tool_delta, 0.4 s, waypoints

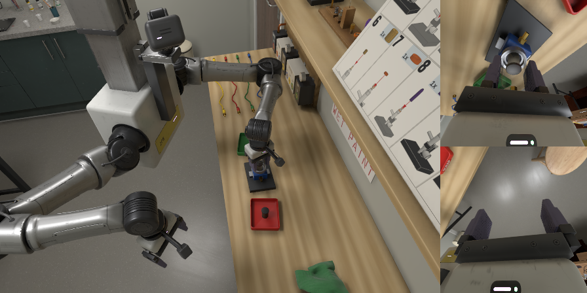R -199 737 343, 15 99 4, -47 11 -88, 94. L 66 888 718, 0 100 0, -89 0 -46, 44. Base. Camera 978, -7 74 67, 100 9 0

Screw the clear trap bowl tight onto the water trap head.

R500500500 L501500500500500602490 B500500500
